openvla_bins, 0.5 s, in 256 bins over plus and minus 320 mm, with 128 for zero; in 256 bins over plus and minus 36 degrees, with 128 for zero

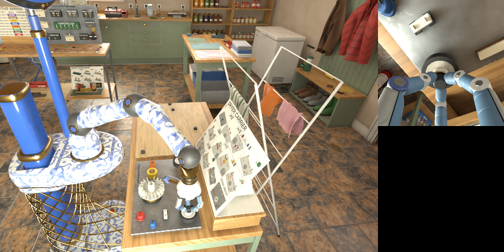R -2 316 901, -1 85 53, 79 -32 53, 15, tips 0 -16 145, 12 7 145, -14 8 145. Base. Camera 837, 4 -83 -56

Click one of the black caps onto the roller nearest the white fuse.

128 127 127 128 128 128 34 128 119 132 138 134 135 117 135 135 128 128 128
